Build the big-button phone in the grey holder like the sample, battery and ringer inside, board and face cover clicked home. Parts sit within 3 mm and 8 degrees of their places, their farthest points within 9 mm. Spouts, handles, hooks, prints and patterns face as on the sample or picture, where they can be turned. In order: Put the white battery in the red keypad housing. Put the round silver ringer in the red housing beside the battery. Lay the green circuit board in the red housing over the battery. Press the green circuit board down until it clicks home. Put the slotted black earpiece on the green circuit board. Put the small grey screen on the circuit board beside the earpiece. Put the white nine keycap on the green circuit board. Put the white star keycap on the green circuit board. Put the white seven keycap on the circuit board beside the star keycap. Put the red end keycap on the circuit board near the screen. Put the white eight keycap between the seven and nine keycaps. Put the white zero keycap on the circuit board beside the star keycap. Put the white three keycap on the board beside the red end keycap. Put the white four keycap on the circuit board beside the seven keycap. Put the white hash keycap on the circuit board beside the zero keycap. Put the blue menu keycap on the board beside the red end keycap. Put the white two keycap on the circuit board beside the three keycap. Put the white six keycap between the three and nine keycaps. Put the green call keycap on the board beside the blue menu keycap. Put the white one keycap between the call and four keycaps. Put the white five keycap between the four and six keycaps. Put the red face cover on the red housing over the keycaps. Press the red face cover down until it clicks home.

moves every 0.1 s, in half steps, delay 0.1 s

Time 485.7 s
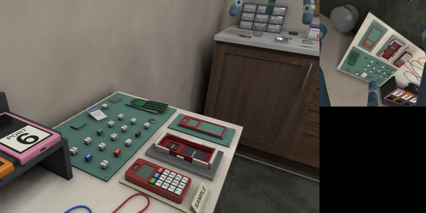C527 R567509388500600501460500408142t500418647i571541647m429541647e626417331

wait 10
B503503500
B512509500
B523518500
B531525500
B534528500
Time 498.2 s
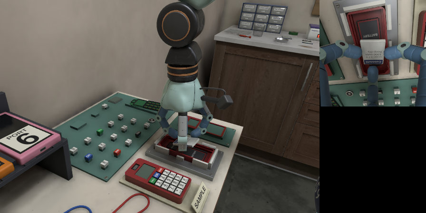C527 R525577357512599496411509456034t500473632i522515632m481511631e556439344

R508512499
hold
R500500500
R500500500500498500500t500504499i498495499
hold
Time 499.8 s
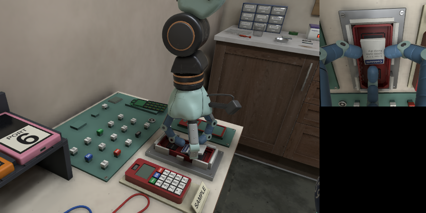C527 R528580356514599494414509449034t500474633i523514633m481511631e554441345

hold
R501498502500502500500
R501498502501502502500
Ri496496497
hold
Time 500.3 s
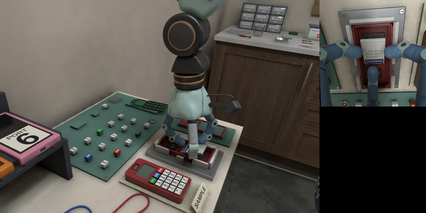C527 R528580356514599495413509451034t500474633i523514633m481511631e554440345

hold
R498500501501500502500
hold
R500500500501500502500
hold
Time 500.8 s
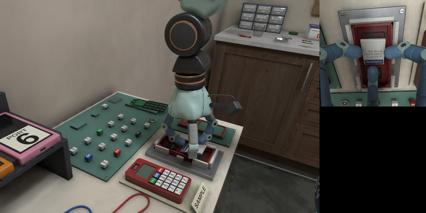C527 R528580356512599495413509451034t500474633i523515633m481511631e554440345

hold
R499500498497496497500
R501500497494494496500
R500500500497496497500
hold
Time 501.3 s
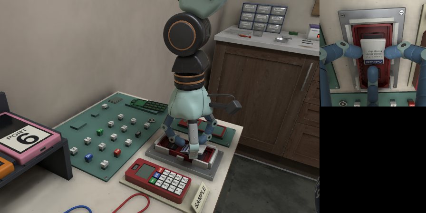C527 R528580356514599493415509449034t500474633i523515633m481511631e554440345

hold
Rt500502499i497497499
Rt500501500i499499500
Rt500499500i501501500m499501500
Rt500497500i503502500m497502500
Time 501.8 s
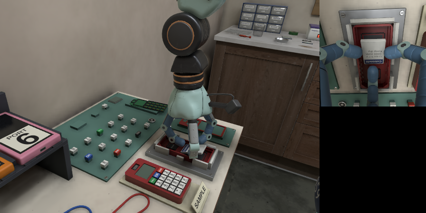C527 R528580356514599494415509448034t500474633i522515633m481511631e554441345

hold
Ri501500500m496502501
hold
Ri500498499
Rm498501501
hold
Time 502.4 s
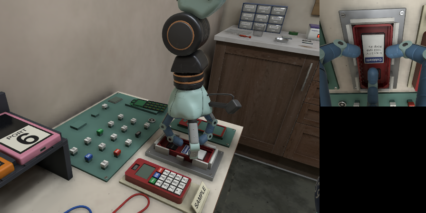C527 R528580356514599494415509448041t500471633i525514633m476514632e554440345

hold
R495494508500494500500t500506499i496498500m504498500
R486488520499486503500
R473488542497466508500i496498500
R461492562495444510500t500503500i496498500m504497500
R455496573496430512500i497498500
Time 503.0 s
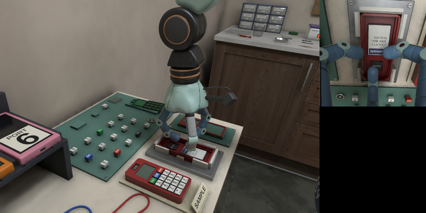C527 R525578361512599494422506438033t500476632i521512632m479513632e555440346

R451498574498428511500t500499500i500499500m500499500
R451500574500426511500t500500499i497498499m503499499
R451502574500426513500t500502500i499499500m501500500
R453508573500426513500t500502500i497499499m503499499
R459514567502432510500t500502500i497498499m503498499
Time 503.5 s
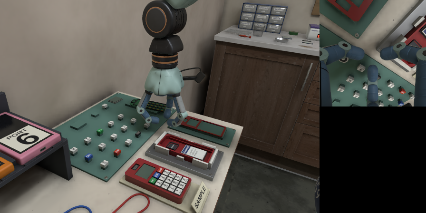C527 R512578381505600498477499403027t500478632i518510632m482510632e552446354

R470520545503448507500t500500501i500500501m499500501
R484522521502466506500i501501501
R497516508501482504500m498501501
hold
hold
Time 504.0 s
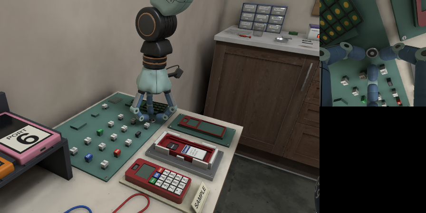C527 R505582391500600499519500402025t500479633i517510632m482510633e549452360

hold
R500506500
R500512500
R500514500
R500512500503500501500
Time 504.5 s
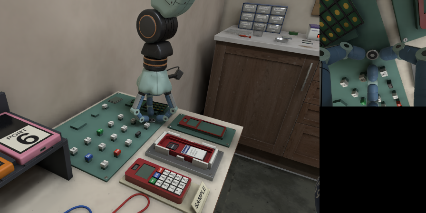C527 R505584391500600500519500402026t500479633i518510633m482510633e549453360

hold
R500502500500500500500
hold
R500500500t500506499i496497500m504498500
hold
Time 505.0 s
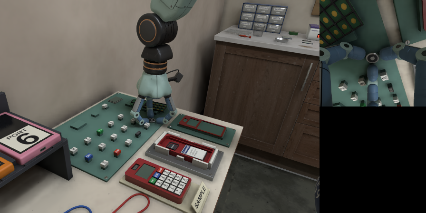C527 R505585391499600500519500402026t500479633i518510633m482510633e548454360

Rt500505500i496497500m504498500
Rt500504500i495498500m504497500
Rt500501500i495498500m504497500
Rt500499499i499500499m501500499
Rt500501498i497498497m503499497
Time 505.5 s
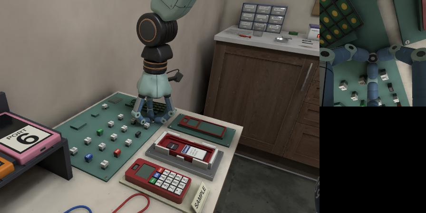C527 R505585391499600500519501402015t500485633i513507633m486507633e548454360

Rt500503497i496497496m505498496
Rt500504498
hold
hold
R501488497
R505474490501502502500
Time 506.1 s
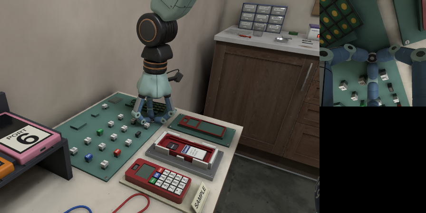C527 R505585391499600500519501402015t500484632i513507632m487508632e548454360

R515464466502506506500
R527462441503508507500
R535474416505510509500
R541492405505510509500
R541502405504510509500
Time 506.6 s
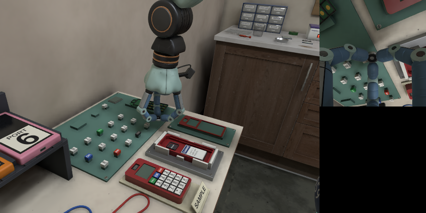C527 R510577379494600503513504401015t500484632i513507632m487508632e555443352

R537508416502510510500
R524512444500506506500i496496497m504496497
R513516467501504504500
R506512487
hold
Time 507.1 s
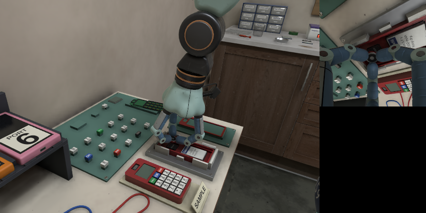C527 R518580361487599507506508400015t500484632i513507632m486507632e557438343

R500500500
hold
hold
R498504501
R498508501
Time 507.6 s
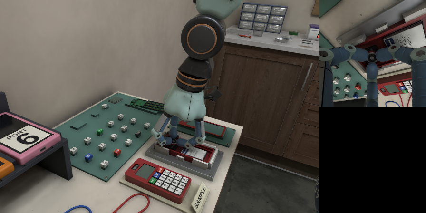C527 R518580361487599507505508400015t500484632i513506632m486507632e557438343

hold
hold
hold
Rt500503498i497498498m504498498
Rt500501499i499499499m501499499
Rt500499500i501501500m499501500
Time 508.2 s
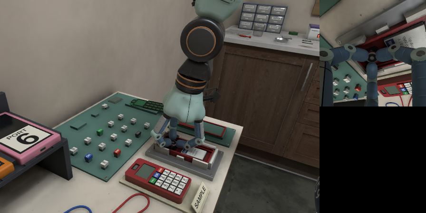C527 R518581361487599507505508400015t500484632i513506632m486507632e556439344

Rt500498500i502501500m498501500
hold
Ri502501500m499501500
Ri501501500
Ri500501500m500501500
Ri500501500
hold
R496492501
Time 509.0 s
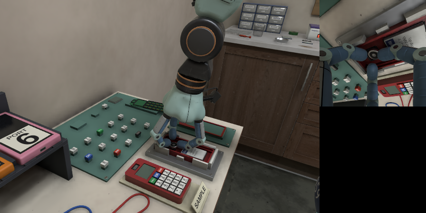C527 R518581361487599507505508400019t500482632i515508632m485508632e556439344

R489484504
R471476515
R455472523498502501500
R435472533499502503500
R427474538501500504500
